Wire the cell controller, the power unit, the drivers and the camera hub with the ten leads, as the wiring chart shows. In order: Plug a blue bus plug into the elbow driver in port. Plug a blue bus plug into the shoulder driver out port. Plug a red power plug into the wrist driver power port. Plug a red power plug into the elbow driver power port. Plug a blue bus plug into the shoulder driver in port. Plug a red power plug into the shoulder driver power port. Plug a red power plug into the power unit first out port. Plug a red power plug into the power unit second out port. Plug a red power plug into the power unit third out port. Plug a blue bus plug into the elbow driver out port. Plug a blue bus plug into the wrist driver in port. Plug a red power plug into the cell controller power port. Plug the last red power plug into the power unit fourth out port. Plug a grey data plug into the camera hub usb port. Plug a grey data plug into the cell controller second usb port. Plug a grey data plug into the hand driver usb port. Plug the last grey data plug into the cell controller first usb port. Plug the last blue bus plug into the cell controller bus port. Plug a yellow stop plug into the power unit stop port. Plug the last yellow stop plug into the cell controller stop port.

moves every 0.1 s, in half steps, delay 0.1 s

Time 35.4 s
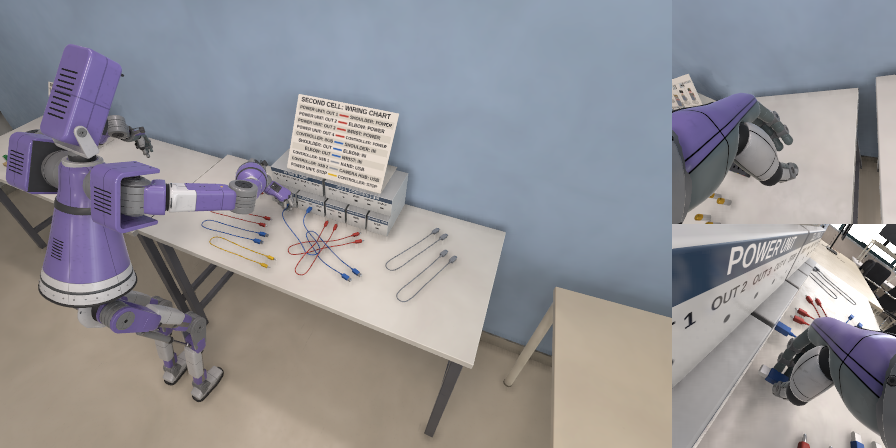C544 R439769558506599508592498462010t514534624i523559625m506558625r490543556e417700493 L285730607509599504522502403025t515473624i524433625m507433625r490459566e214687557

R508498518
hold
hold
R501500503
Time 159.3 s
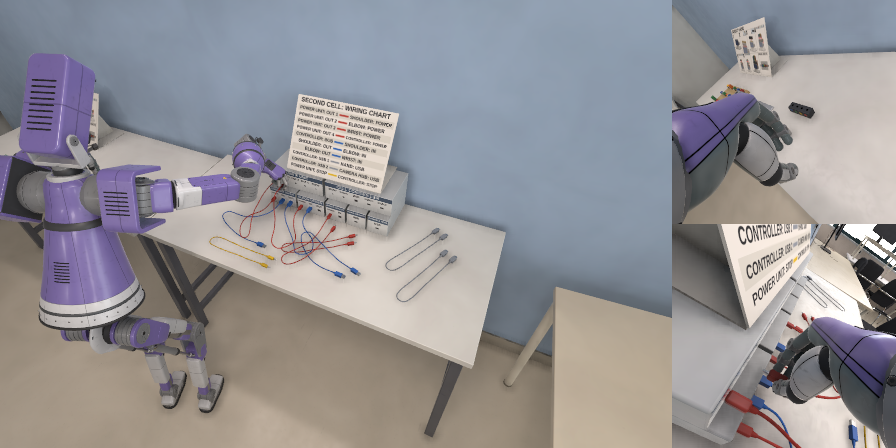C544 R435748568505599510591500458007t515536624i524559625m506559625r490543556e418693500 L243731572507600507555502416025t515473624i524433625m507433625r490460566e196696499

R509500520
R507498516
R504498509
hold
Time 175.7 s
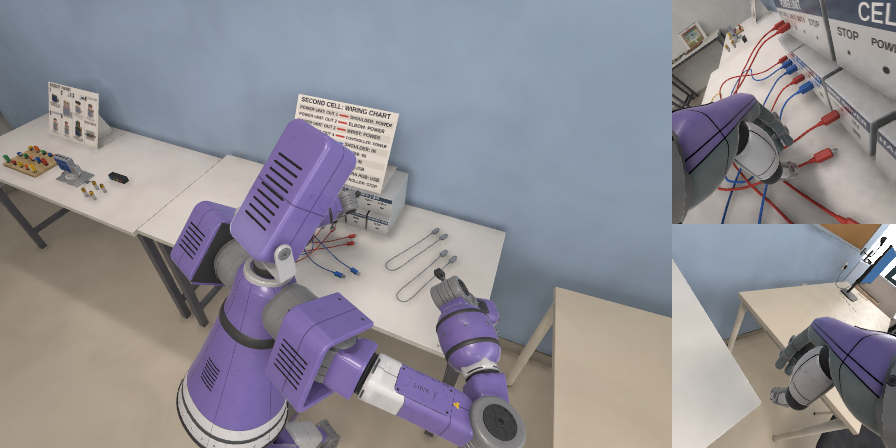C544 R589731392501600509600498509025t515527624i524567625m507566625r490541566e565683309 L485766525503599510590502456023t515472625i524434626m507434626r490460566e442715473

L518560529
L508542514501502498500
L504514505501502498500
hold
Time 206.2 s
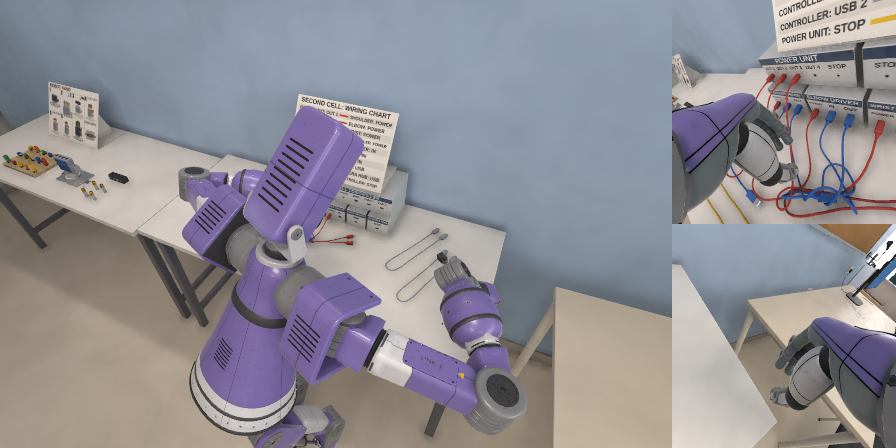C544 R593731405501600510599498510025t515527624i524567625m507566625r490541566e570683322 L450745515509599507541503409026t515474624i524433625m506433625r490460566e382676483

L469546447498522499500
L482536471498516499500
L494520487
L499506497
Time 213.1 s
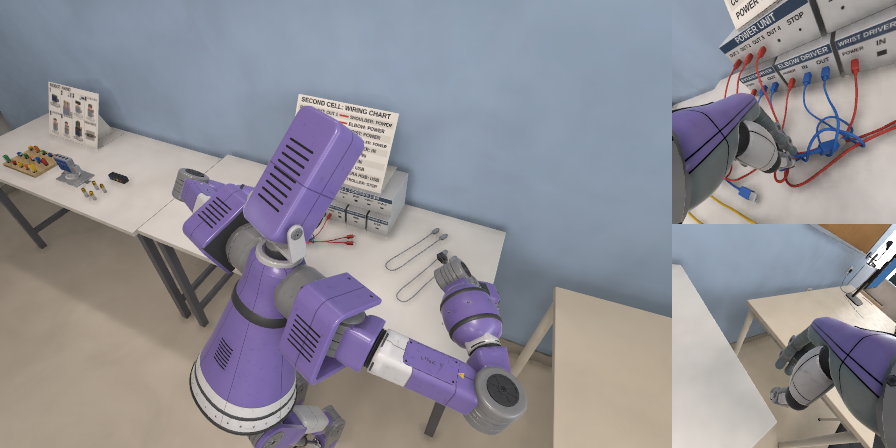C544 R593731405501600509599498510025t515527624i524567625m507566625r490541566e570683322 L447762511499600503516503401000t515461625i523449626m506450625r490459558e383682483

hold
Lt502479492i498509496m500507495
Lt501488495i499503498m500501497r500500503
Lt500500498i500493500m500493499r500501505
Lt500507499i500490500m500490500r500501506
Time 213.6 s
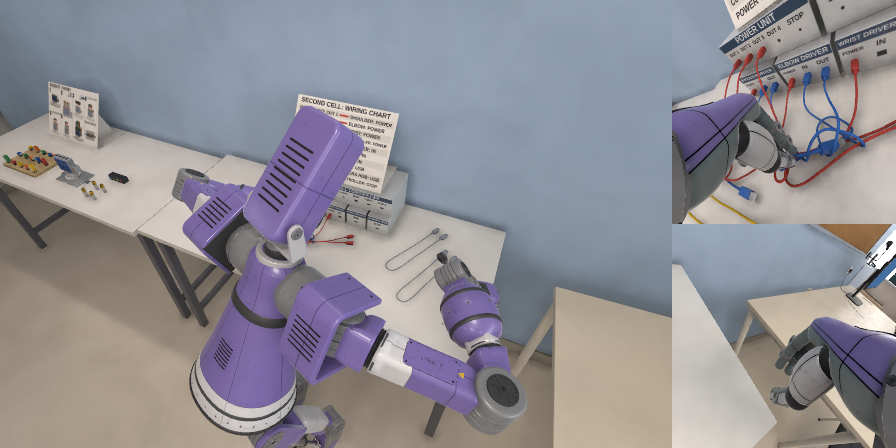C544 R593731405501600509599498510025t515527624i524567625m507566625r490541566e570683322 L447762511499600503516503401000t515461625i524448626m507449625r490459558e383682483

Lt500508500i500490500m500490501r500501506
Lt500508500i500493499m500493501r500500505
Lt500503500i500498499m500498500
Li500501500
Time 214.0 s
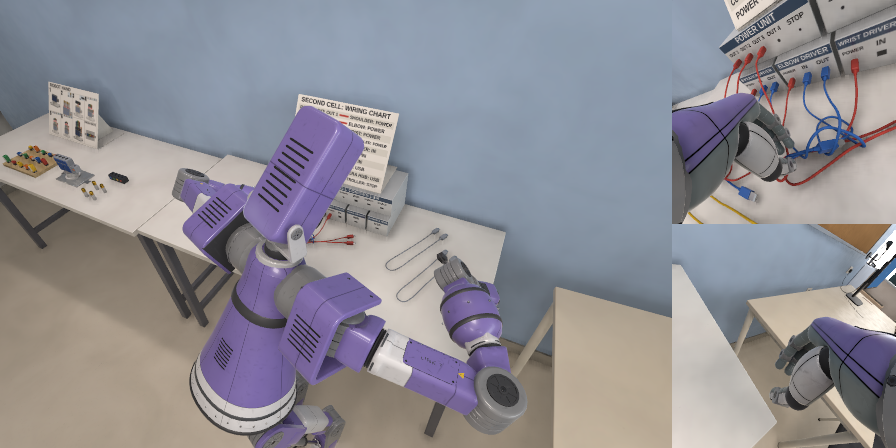C544 R593731405501600509599498510025t515527624i524567625m507566625r490541566e570683322 L447762510499600503516503401016t515468624i524438625m506438625r490460565e383682483

Lt500499500
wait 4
L500504500
L500506500
L499508502
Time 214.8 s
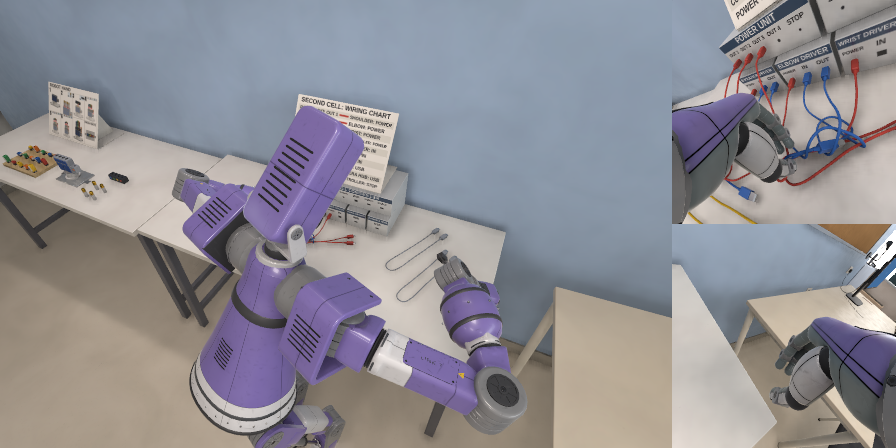C544 R593731405501600509599498510025t515527624i524567625m507566625r490541566e570683322 L447762510499600503516503401014t515468624i524439626m507438625r490460566e383682483

L499506502
hold
hold
hold
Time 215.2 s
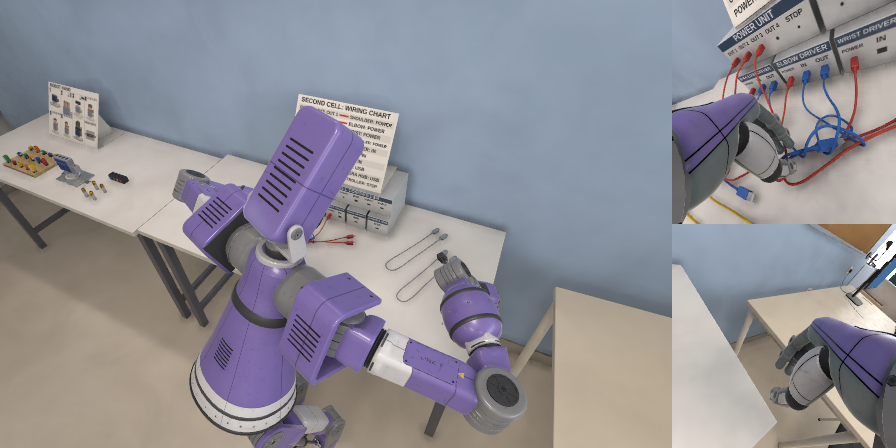C544 R593731405501600509599498510025t515527624i524567625m507566625r490541566e570683322 L447763511500600503516503401014t515468624i524439626m507438625r490460566e383683483

hold
Lt500497500i500505500m500504500
Lt500496500m500505500
Li500506500
Lt500496500i500506500m500505500
Lt500497500i500506500m500505500
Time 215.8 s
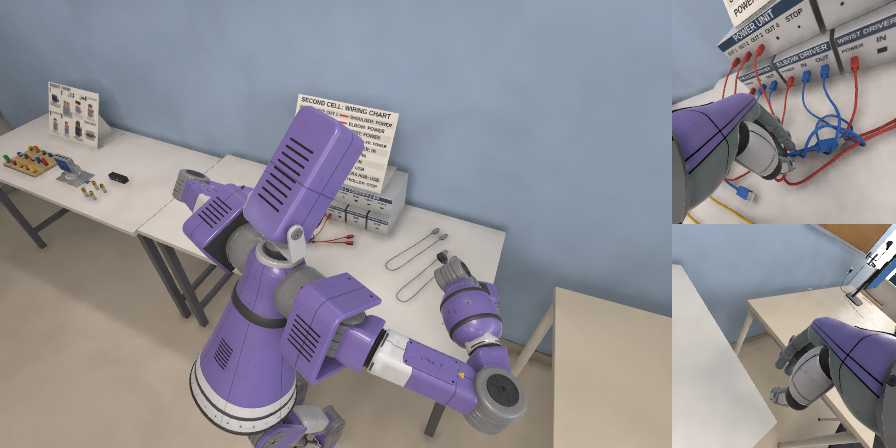C544 R593731405501600509599498510025t515527624i524567625m507566625r490541566e570683322 L447763511499600503516503401004t515464624i524445626m507444625r490460566e383683483

Lt500496500i500506499m500505500
Lt500496500i500507498m500505500
Lt500495500m500505500
Lt500494500m500506500
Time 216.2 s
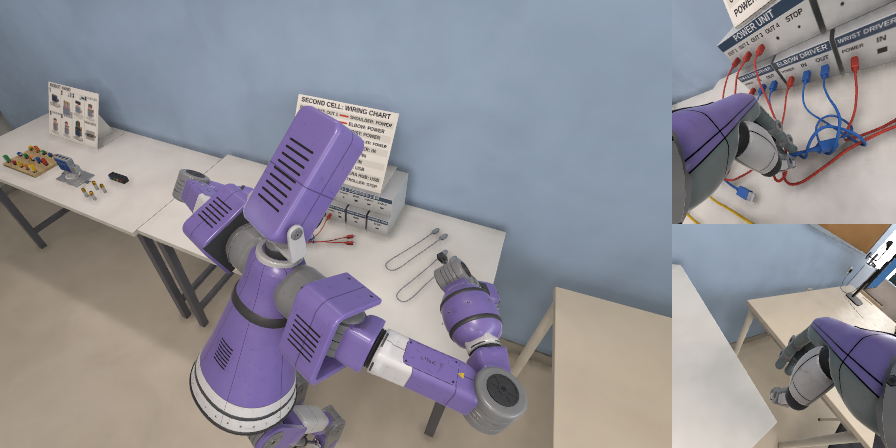C544 R593731405501600509599498510025t515527624i524567625m507566625r490541566e570683322 L447763511499600503516503401000t515463625i525450626m507448626r490460566e383683483

Lt500493498i498503499m499504498
Lt501485495i497507498m499507496r500500497
Lt502479492i496511496m498510494
Lt502479492r500500497
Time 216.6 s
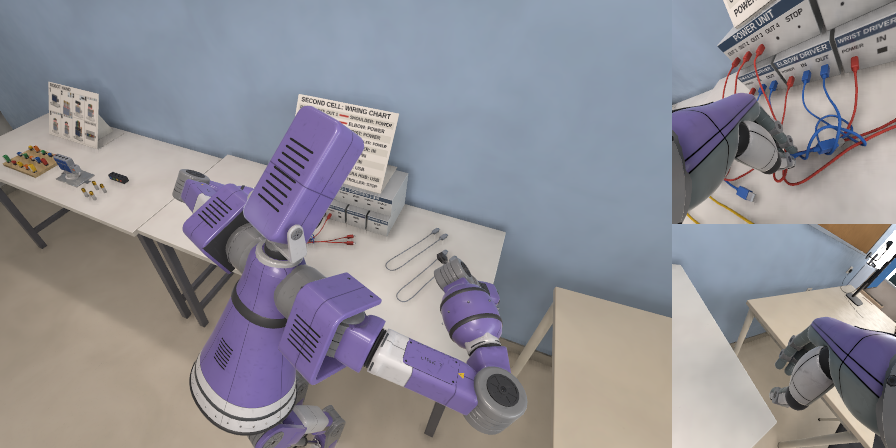C544 R593731405501600509599498510025t515527624i524567625m507566625r490541566e570683322 L447763511499600503516503401000t515461625i524451625m506450626r490459564e383683483

Lr500500497
Lm500509495r500500497
Lr500500497
Lr500500497
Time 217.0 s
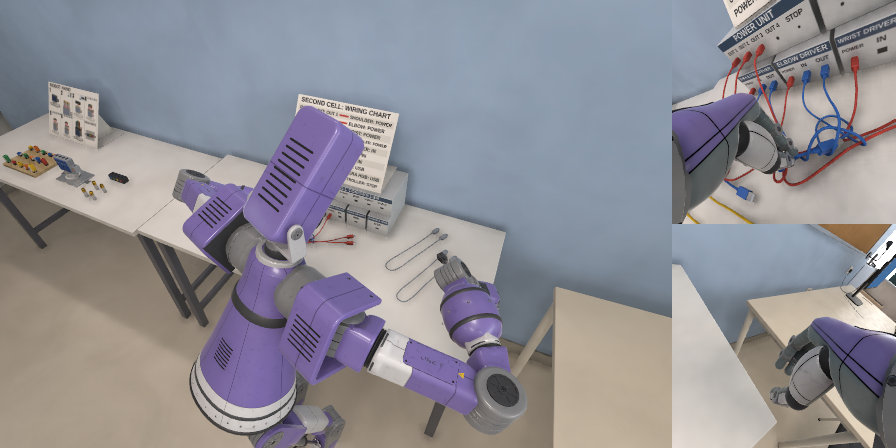C544 R593731405501600509599498510025t515527624i524567625m507566625r490541566e570683322 L447763511499600503516503401000t515460625i524453625m507451625r490459561e383683483

hold
Lr500499497
hold
hold
Lr500499499
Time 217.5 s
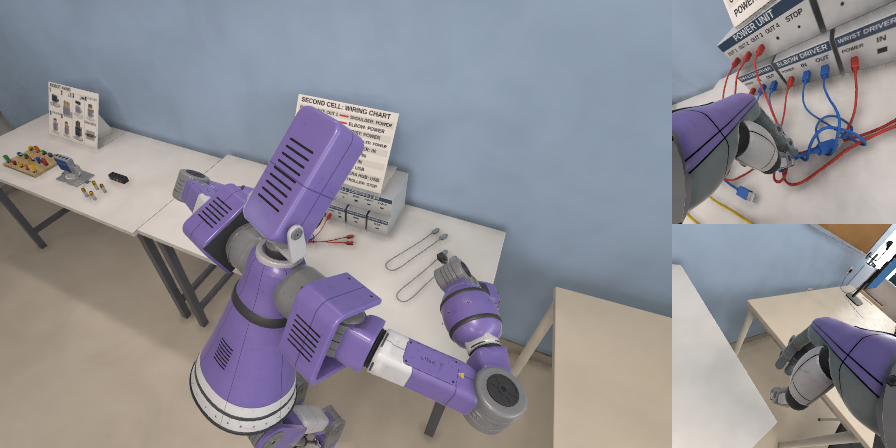C544 R593731405501600509599498510025t515527624i524567625m507566625r490541566e570683322 L447763511499600503516503401000t515460625i524453625m507451625r490458556e383683483

hold
Lr500499499
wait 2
Lt502482493i497506497m498508496
Lt501490496i499499500m499501498r500501503
Lt500502499i500491501m499492500r500501505
Lt500507500i500486502m500488500r500504507
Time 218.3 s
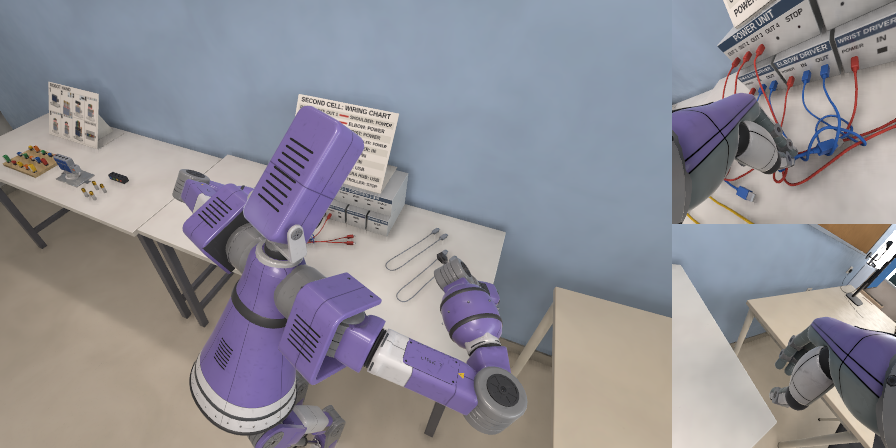C544 R593731405501600509599498510025t515527624i524567625m507566625r490541566e570683322 L447763511499600503516503401000t515460624i524453624m506451625r490458557e383683483

Lt500509500i501485500m500488500r500502507
Lt501508500i499488499r500501506
Lt500503500i500496499m500498500r500499503
hold
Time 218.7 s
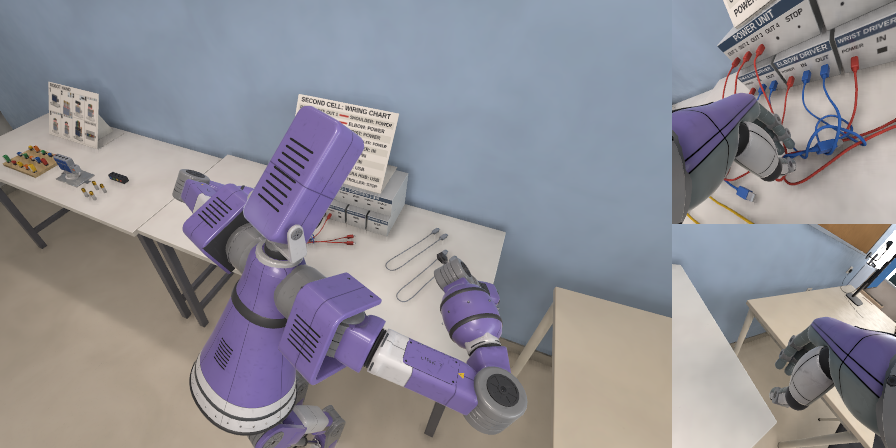C544 R593731405501600509599498510025t515527624i524567625m507566625r490541566e570683322 L447763511499600503516503401016t515468624i524437625m506438625r490460566e383683483

Lt500499500i500502500
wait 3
L499502497
L498508499
L498512499
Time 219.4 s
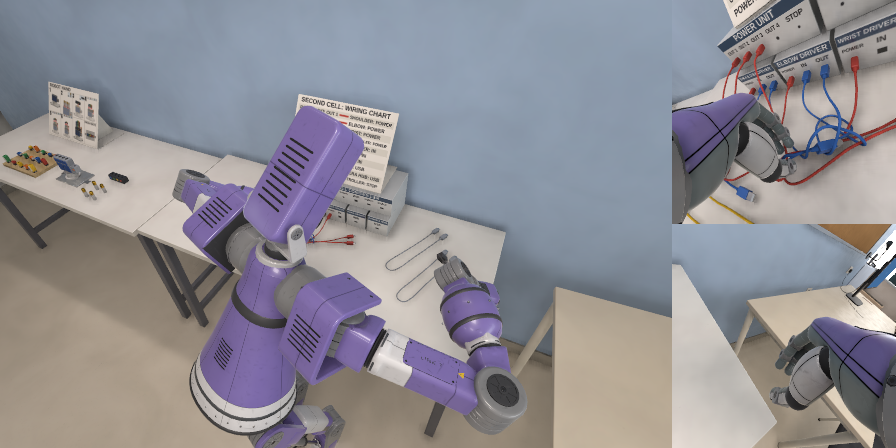C544 R593731405501600509599498510025t515527624i524567625m507566625r490541566e570683322 L447764510499600503516503401014t515468624i524438625m506439625r490460566e383683483

L497512501
L498510499
hold
L500502500
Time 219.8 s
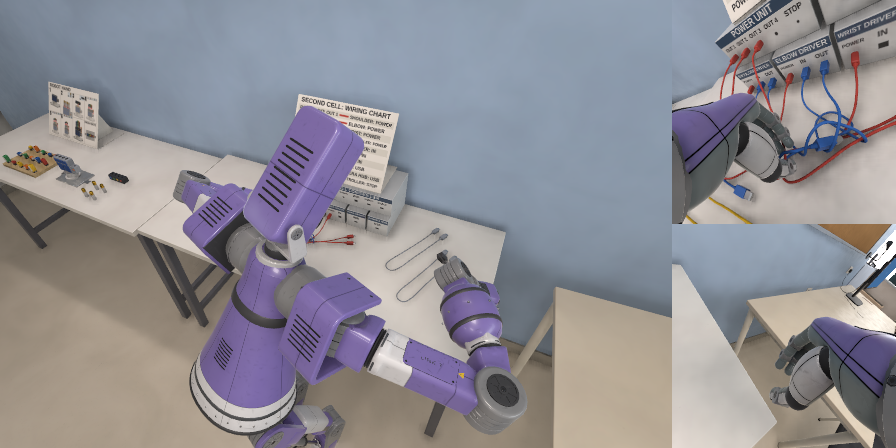C544 R593731405501600509599498510025t515527624i524567625m507566625r490541566e570683322 L447766510499600503516503401014t515468624i524438625m506439625r490460566e384684482

hold
hold
Lt500497500i500503500m500504500
Lt500496500
Lm500505500
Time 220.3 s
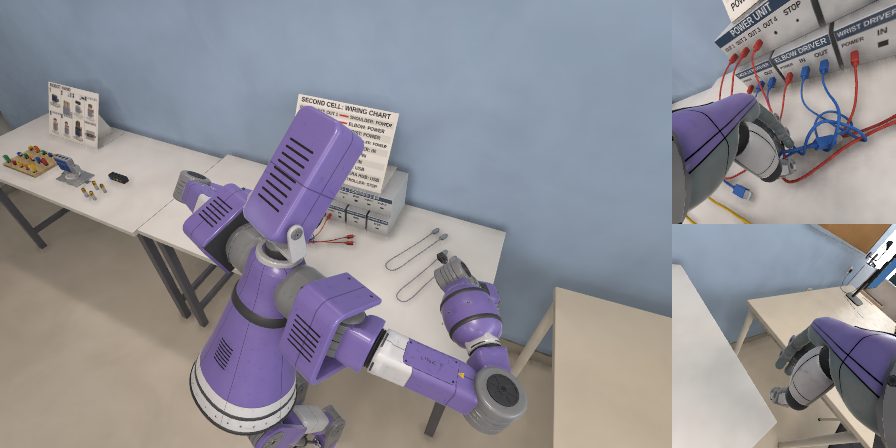C544 R593731405501600509599498510025t515527624i524567625m507566625r490541566e570683322 L447766511499600503516503401010t515466624i524440625m506441625r490460566e384684482

Lt500496500i500503500m500505500
Lt500496500i500503500m500505500
Li500503500m500505500
Lt500496500i500504500m500504500
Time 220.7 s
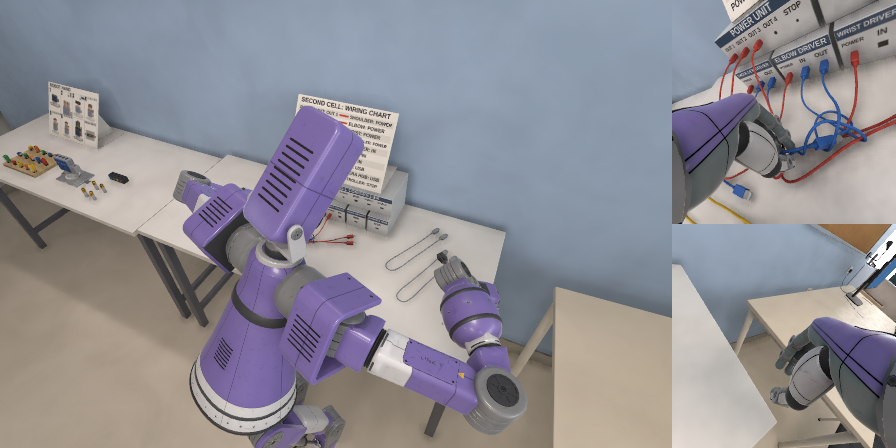C544 R593731405501600509599498510025t515527624i524567625m507566625r490541566e570683322 L447766511499600503516503401001t515461624i524444625m506447625r490460566e384684482

Lt500496500
Lt500496500i500504500
Li500504500
Lt500496499i500501500m500503499
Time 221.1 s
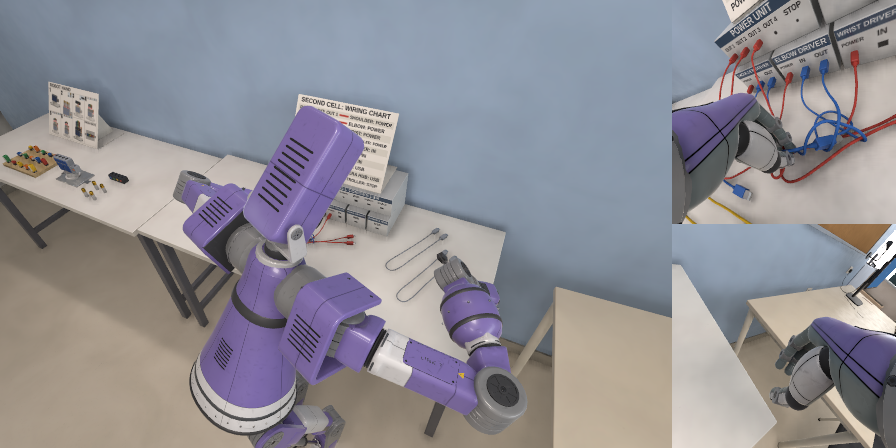C544 R593731405501600509599498510025t515527624i524567625m507566625r490541566e570683322 L447766511499600503516503401000t515459625i524448625m506449626r490460566e384684482

Lt501490496i499503498m499507497r500500498
Lt501483493i498506497m499510495r500500497
Lt501483493i498507497r500500497
Lr500500497
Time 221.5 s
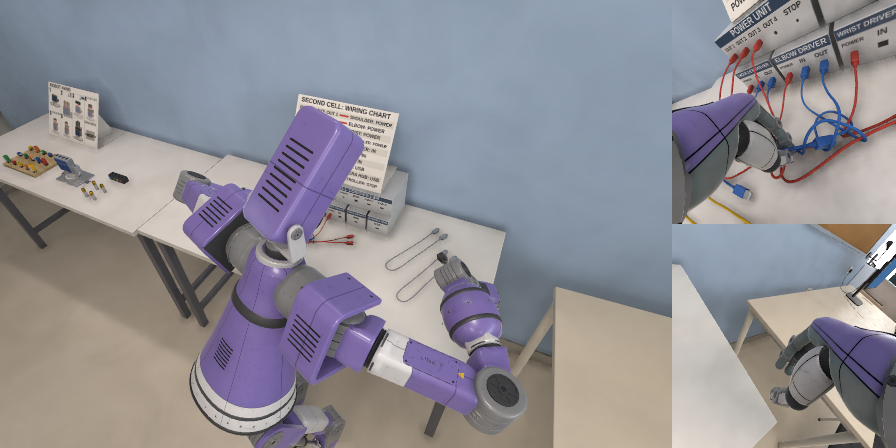C544 R593731405501600509599498510025t515527624i524567625m507566625r490541566e570683322 L447766511499600503516503401000t516456624i523448625m506451625r490460563e384684482

Lt501485494r500500497
Lr500500497
Lr500500497
Lr500499497
hold
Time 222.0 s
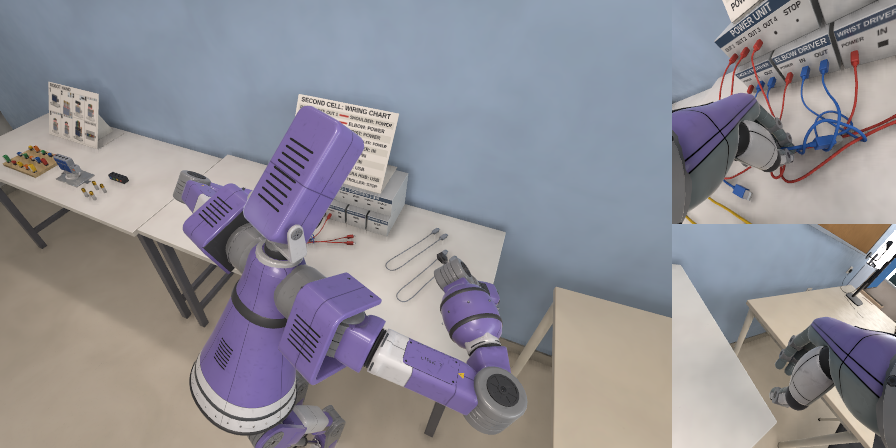C544 R593731405501600509599498510025t515527624i524567625m507566625r490541566e570683322 L447766511499600503516503401000t516456624i523448625m507451625r490460559e384684482

L496496500r500499498
L493494500r500499498
L490492501
L490492501r500499499
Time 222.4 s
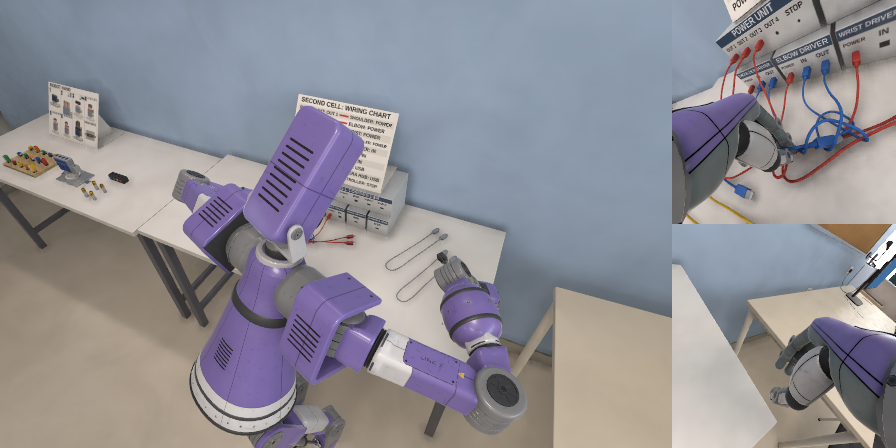C544 R593731405501600509599498510025t515527624i524567625m507566625r490541566e570683322 L446765511500600503516503401000t516456624i523448625m507451625r490458556e383682482

L492492502r499499499
L492492502498500499500
L492492502
L490492501
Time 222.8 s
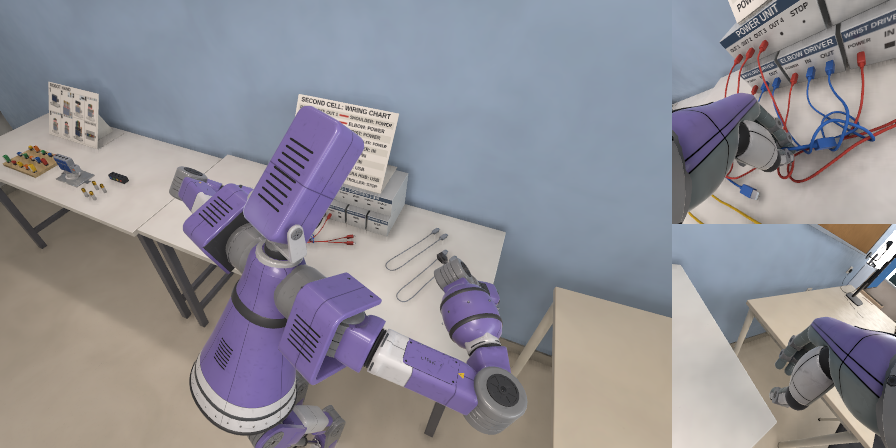C544 R593731405501600509599498510025t515527624i524567625m507566625r490541566e570683322 L444763511500600502516502401000t516456624i523448625m507451625r489457555e382679482

L490492501
L493492500
L493494500
L492492502
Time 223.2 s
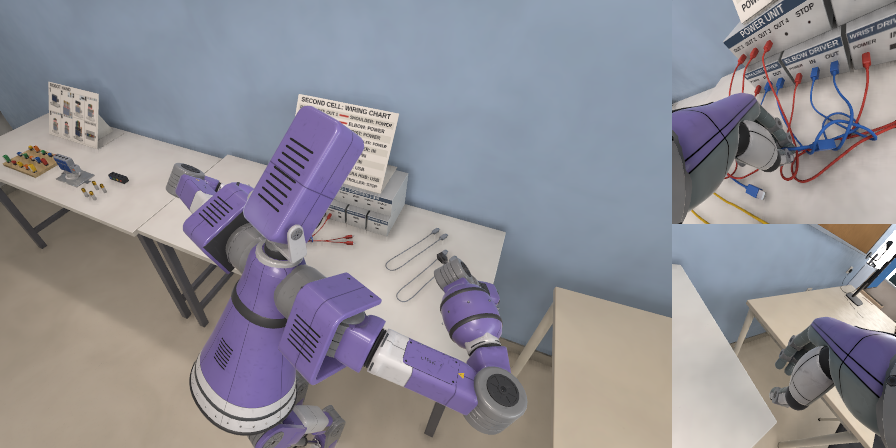C544 R593731405501600509599498510025t515527624i524567625m507566625r490541566e570683322 L442762511500600502516502401000t516456624i523448625m507451625r489457555e381676481

L490492501
L490492501
L490494501
L492492502
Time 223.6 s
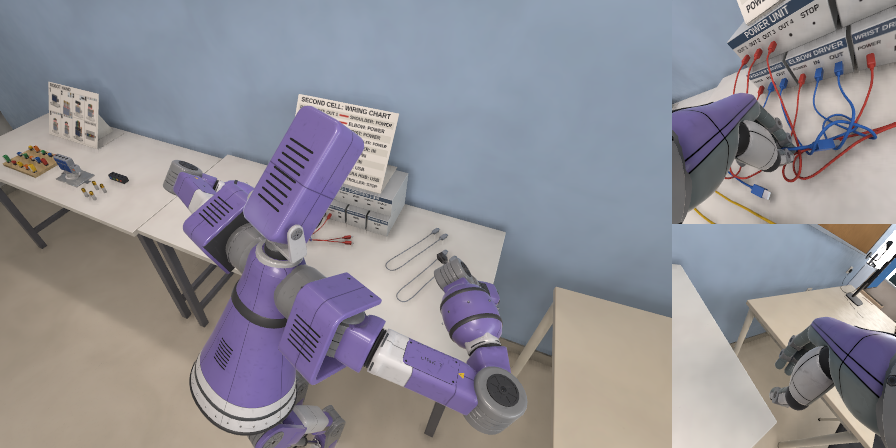C544 R593731405501600509599498510025t515527624i524567625m507566625r490541566e570683322 L440760511500600502516502401000t516456624i523448625m507451625r489457555e380672481

L492492502
L492492502
L491492499
L491492499
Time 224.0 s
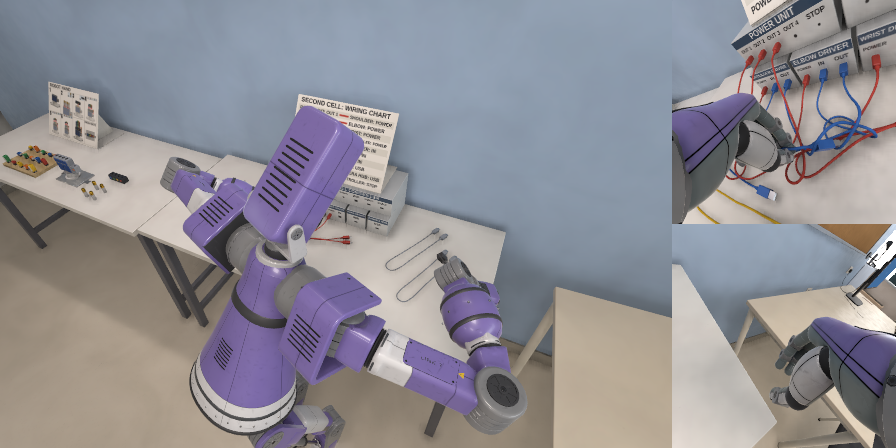C544 R593731405501600509599498510025t515527624i524567625m507566625r490541566e570683322 L438759512500600502516502401000t516456624i523448625m507451625r489457555e379669480

hold
hold
hold
hold
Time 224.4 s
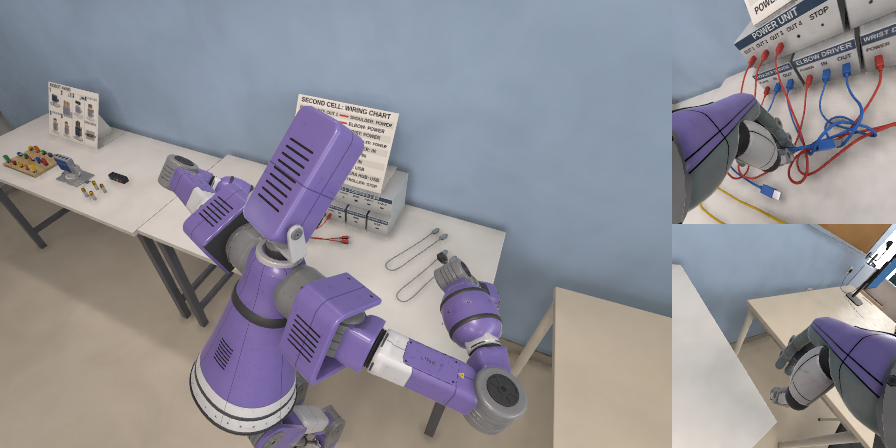C544 R593731405501600509599498510025t515527624i524567625m507566625r490541566e570683322 L437758512500600502516502401000t516456624i523448625m507451625r489457555e379668480

hold
L499506502
L498510503
L498512503499500502500
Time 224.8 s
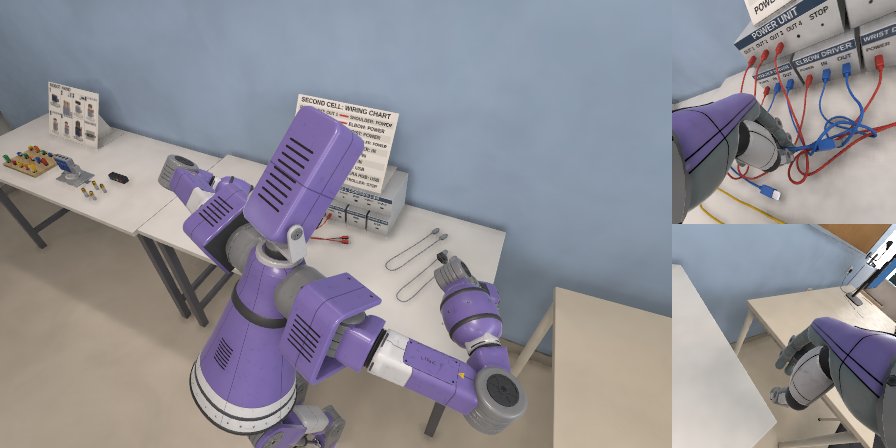C544 R593731405501600509599498510025t515527624i524567625m507566625r490541566e570683322 L437759512500600502516502401000t516456624i523448625m507451625r489457555e379669480

L500510504
L500510504
L500510504
L501512503
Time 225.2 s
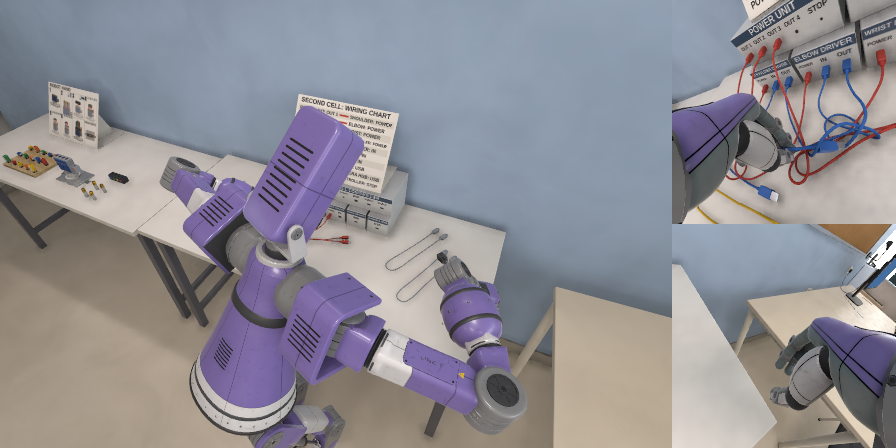C544 R593731405501600509599498510025t515527624i524567625m507566625r490541566e570683322 L437761513499600502516502401000t516456624i523448625m507451625r489457555e379671480

L500510504
L500510504
L500510504
L500512504
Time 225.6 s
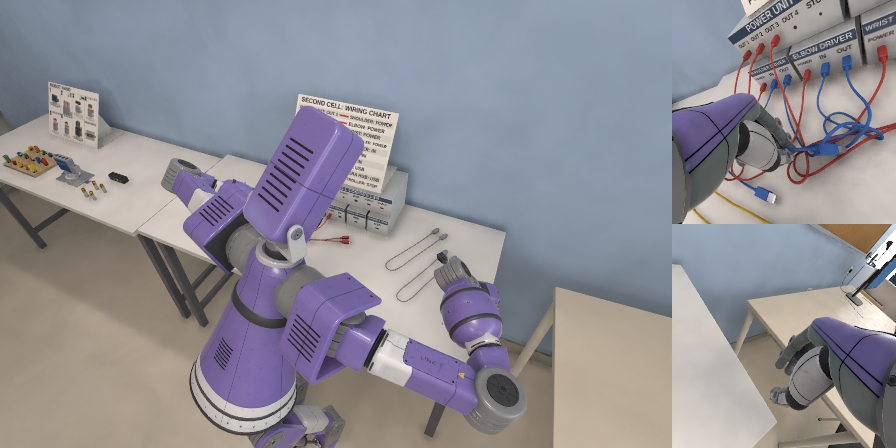C544 R593731405501600509599498510025t515527624i524567625m507566625r490541566e570683322 L437763514499600502516502401000t516456624i523448625m507451625r489457555e380673481

L500512504
L500510504500498500500
L498510503
L496508502500502500500
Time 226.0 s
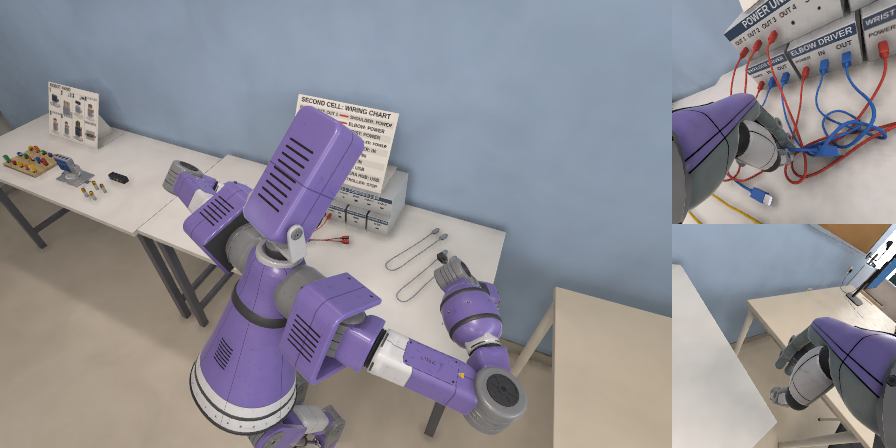C544 R593731405501600509599498510025t515527624i524567625m507566625r490541566e570683322 L437766515499600501517502401000t516456624i523448625m507451625r489457555e380675481

L493506503500508500500
L490506506500510500500
L490506506500510500500
L491506504500510500500
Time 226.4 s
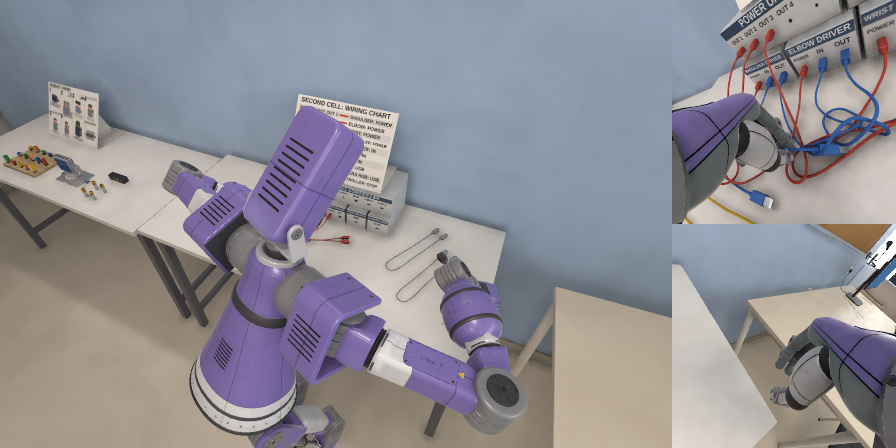C544 R593731405501600509599498510025t515527624i524567625m507566625r490541566e570683322 L435767515499600502512502401000t516456624i523448625m507451625r489457555e380673481

L491504504500510500500
L490504506500510500500
L490504506500510500500
L488502504500508500500
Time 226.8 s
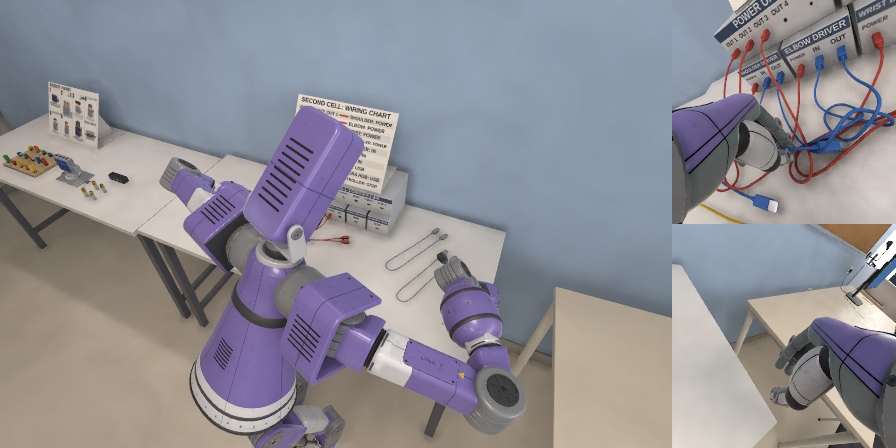C544 R593731405501600509599498510025t515527624i524567625m507566625r490541566e570683322 L433768517499600502504502400000t516456624i523448625m507451625r489457555e379670480

L488500504500508500500
L489500503500508500500
L489500503500506500500
L488500504500506500500
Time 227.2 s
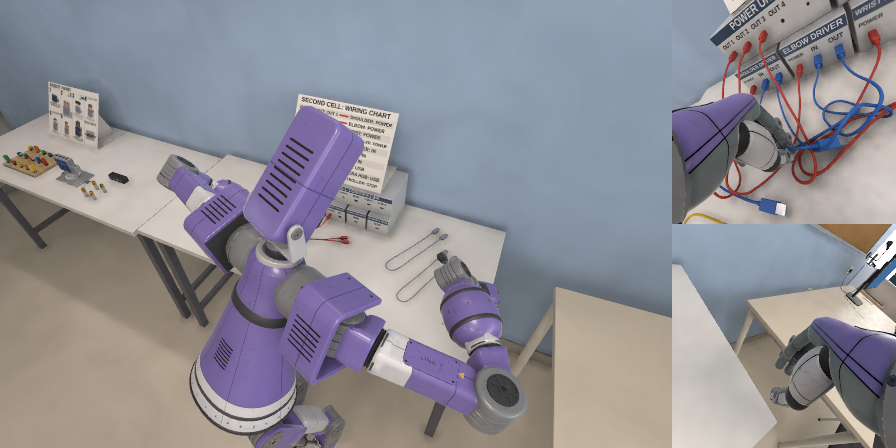C544 R593731405501600509599498510025t515527624i524567625m507566625r490541566e570683322 L431768517499600501498501400000t516456624i523448625m507451625r489457555e378667480

L488498504500508500500
L489500503500508500500
L489500503500506500500
L488500504500506500500
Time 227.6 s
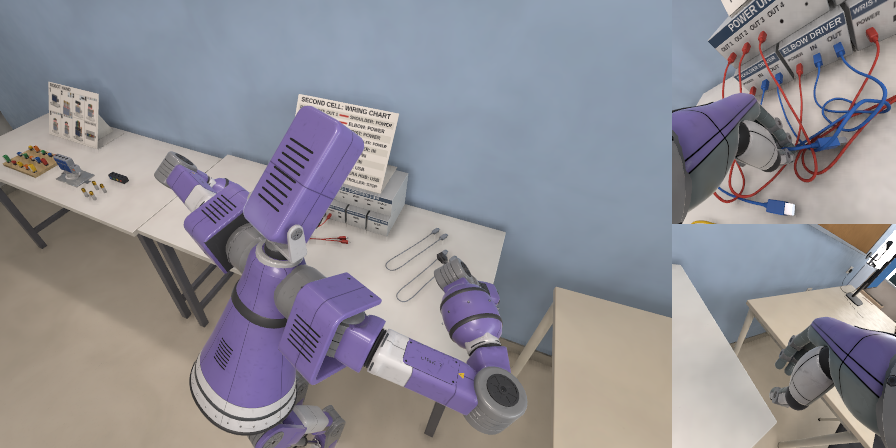C544 R593731405501600509599498510025t515527624i524567625m507566625r490541566e570683322 L429768518499600502493502400000t516456624i523448625m507451625r489457555e378665479

L488500504500506500500
L488500504500508500500
L488500504500508500500
L488500504500506500500
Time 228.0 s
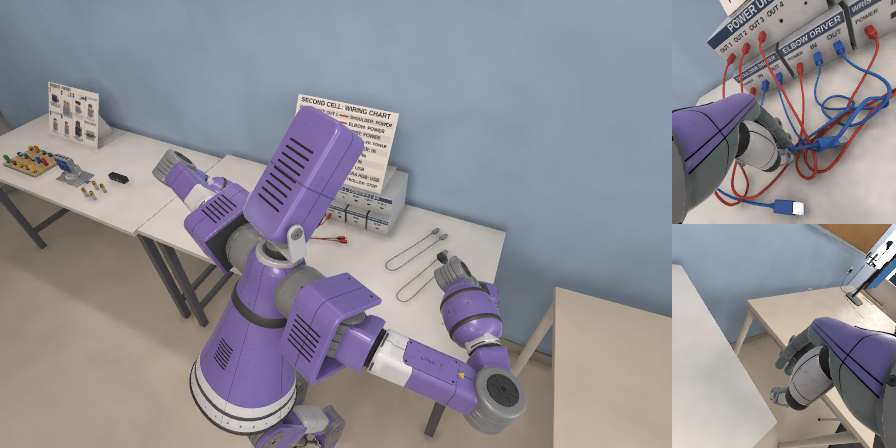C544 R593731405501600509599498510025t515527624i524567625m507566625r490541566e570683322 L426768519500600502488502401000t516456624i523448625m507451625r489457555e378662478

L488500504500506500500
L491500504500506500500
L495500501
hold
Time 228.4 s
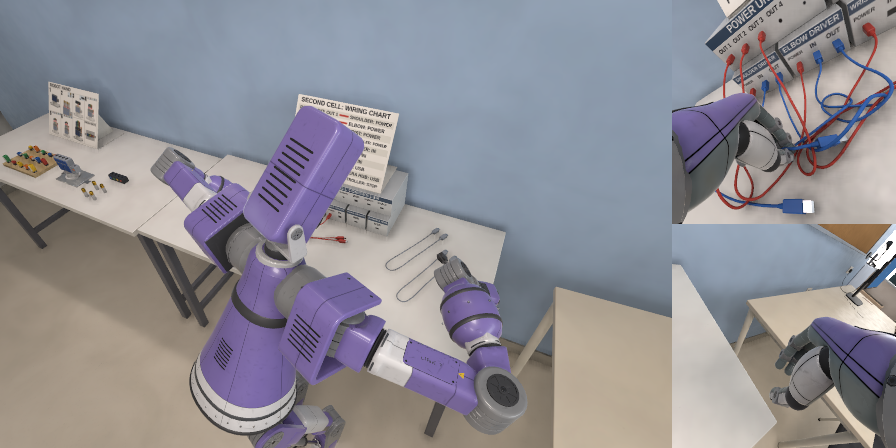C544 R593731405501600509599498510025t515527624i524567625m507566625r490541566e570683322 L424768520499600502483502401000t516456624i523448625m507451625r489457555e378661478

hold
hold
hold
hold
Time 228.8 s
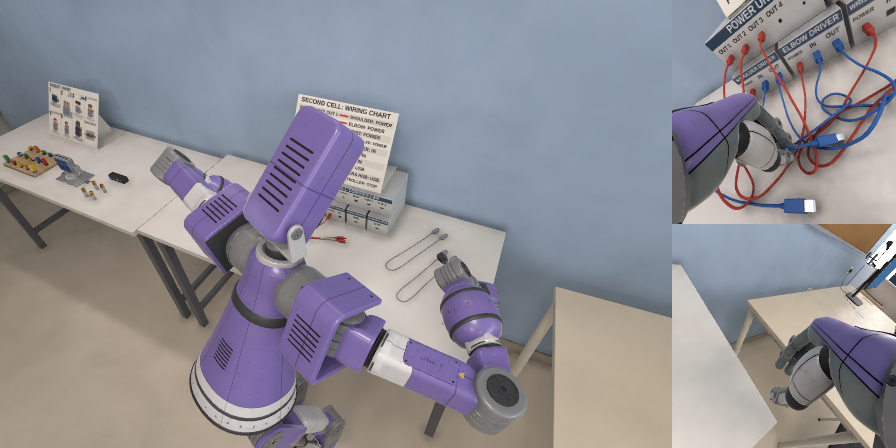C544 R593731405501600509599498510025t515527624i524567625m507566625r490541566e570683322 L424768520499600502483502401000t516456624i523448625m507451625r489457555e378661478

L497492489500504500500
L493486480501506498500
L492482474501508498500e492476486
L492484474499506497500
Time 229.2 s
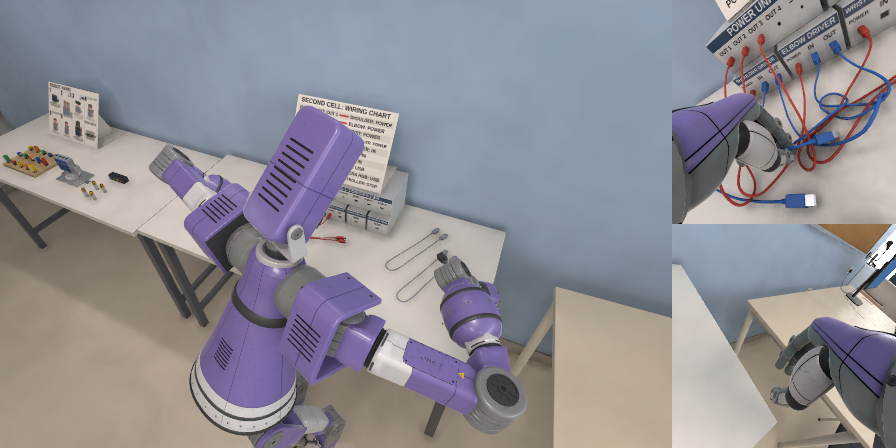C544 R593731405501600509599498510025t515527624i524567625m507566625r490541566e570683322 L423766517500600502480502402000t516455623i523449625m507451625r489457555e377657476

L498488473498504499500
L504492470
L508496467
L507496469
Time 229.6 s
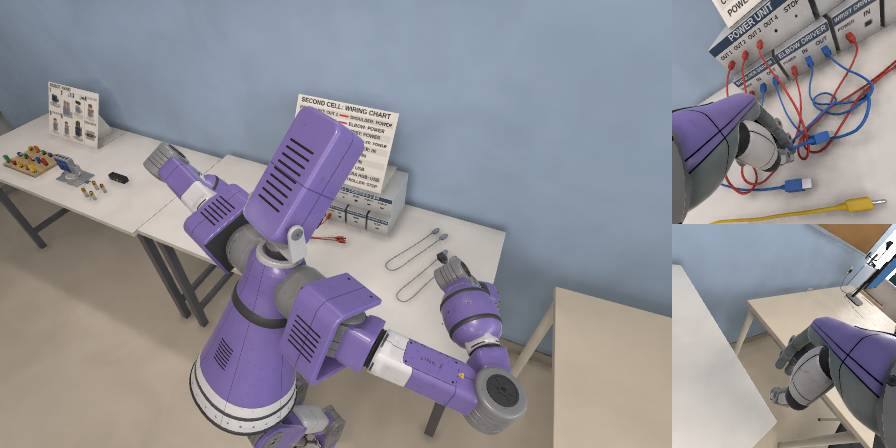C544 R593731405501600509599498510025t515527624i524567625m507566625r490541566e570684322 L423764511501600502478502403000t516455623i523449625m507451625r489457555e376655475

L506496471
L508496470
L517496471
L524498475
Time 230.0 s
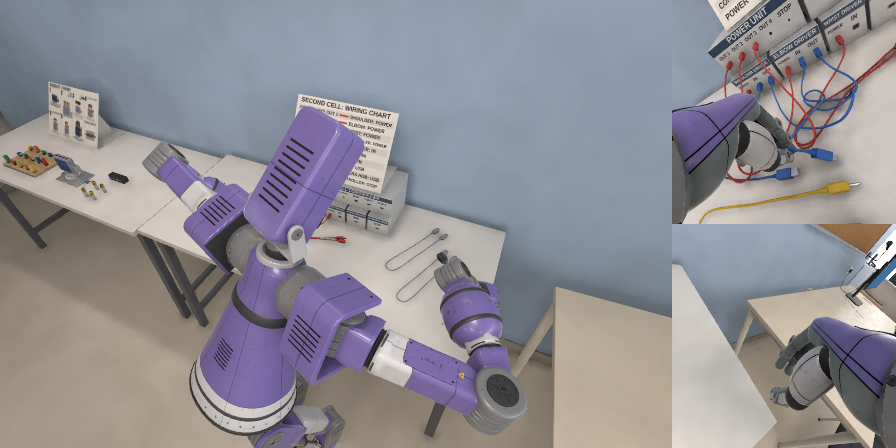C544 R593731405501600509599498510025t515527624i524567625m507566625r490541566e570684322 L425763504501600502478502402000t516455623i523449625m507451625r489457555e376655475

L527500479
L529502478
L529500478
L529500478
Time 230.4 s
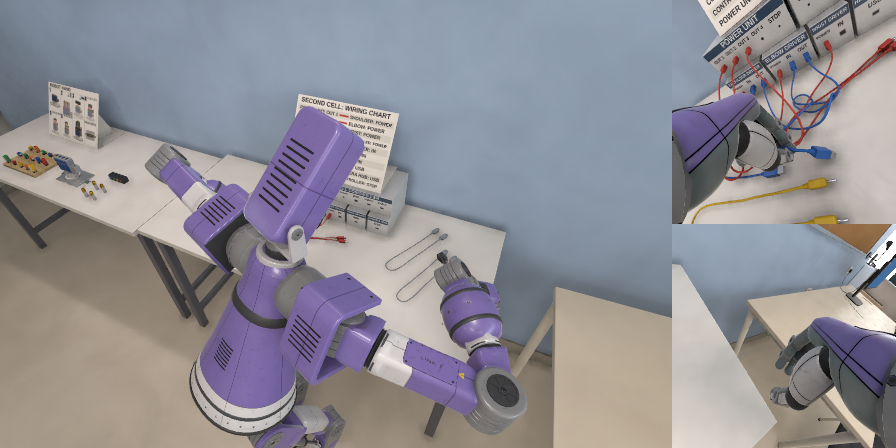C544 R593731405501600509599498510025t515527624i524567625m507566625r490541566e570684322 L431763499501600501478502402000t516455623i524448625m507451625r489457555e376659476

L529504482
L530506488
L529506490
L529506490
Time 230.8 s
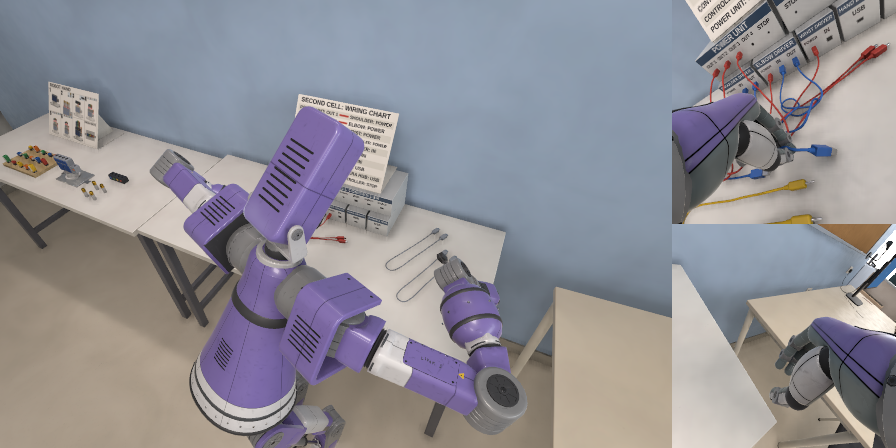C544 R593731405501600509599498510025t515527624i524567625m507566625r490541566e570684322 L437764496501600501478501402000t516455623i524448625m507451625r489457555e377665478

L530506488
L529508490
L516514496
L503522502
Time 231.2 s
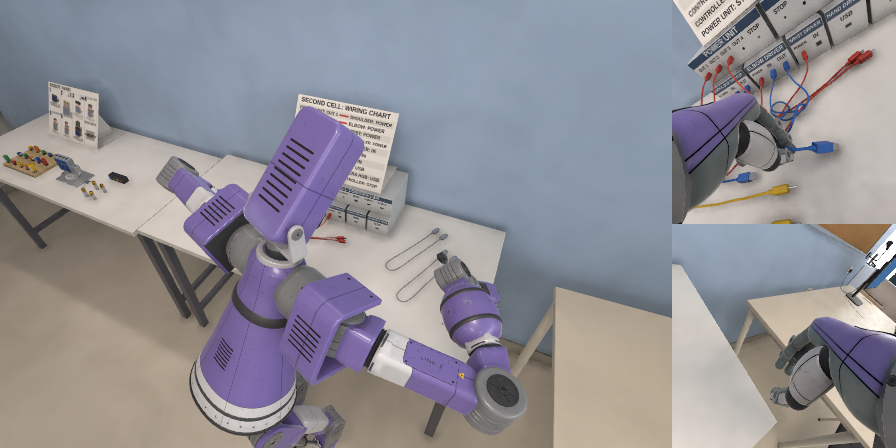C544 R593731405501600509599498510025t515527624i524567625m507566625r490541566e570684322 L443765494501600501478501402000t516455623i523448625m507451625r489457555e379672480

L495526504
L492526505
L492528505
L494528506
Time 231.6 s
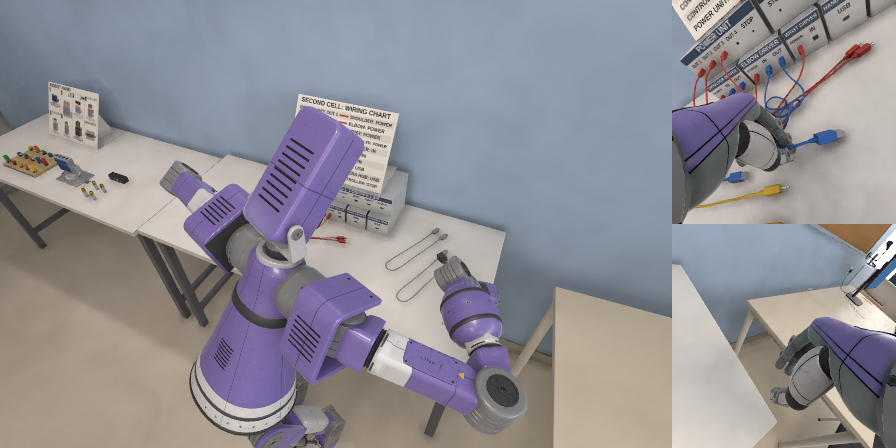C544 R593731405501600509599498510025t515527624i524567625m507566625r490541566e570684322 L442771495501600501478501403000t516455623i524448625m507451625r489457555e379675480

L495518504
hold
hold
hold
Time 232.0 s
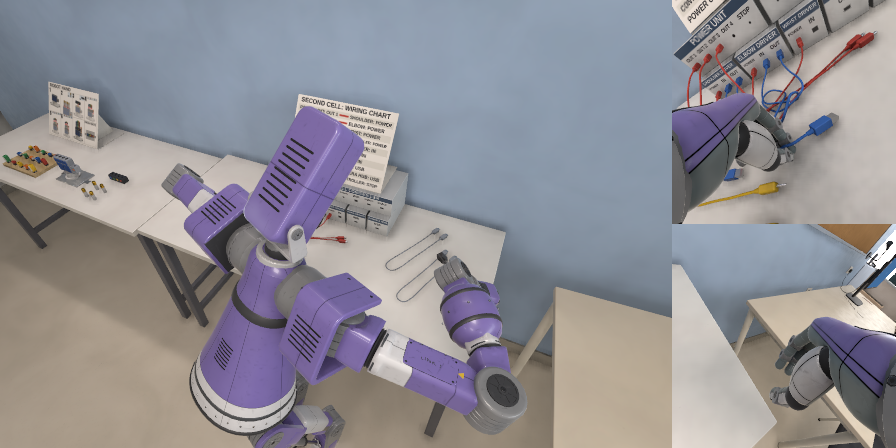C544 R593731405501600509599498510025t515527624i524567625m507566625r490541566e570684322 L442774496501600501478502403000t516454623i524448625m507451625r489457555e379677480

hold
Lt501489495i499505498m499506497r501500501
Lt500501499i500497500m500496499r501501505
Lt499514501i501489501m500487500r501502508
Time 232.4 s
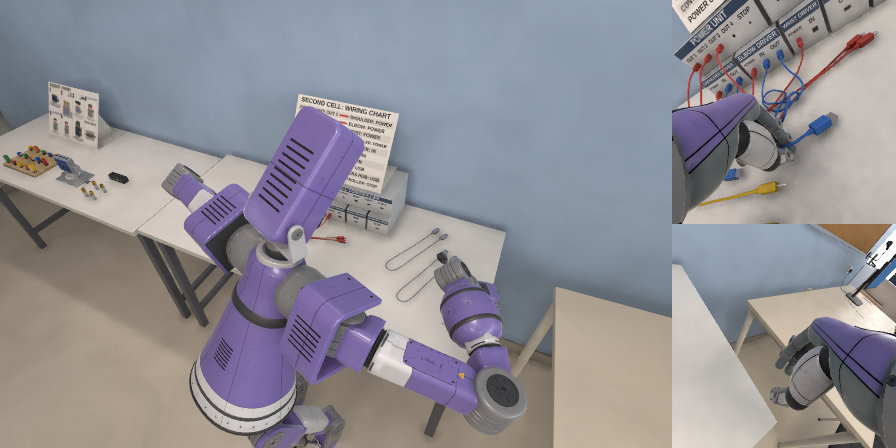C544 R593731405501600509599498510025t515527624i524567625m507566625r490541566e570684322 L442774496501600501478502403000t516455623i524447625m506450625r490457557e379677480

Lt499518502i500488501m500486501r500500507
Lt499517501i500489500m500486501r500501506
Lr500501504
Lt500503500
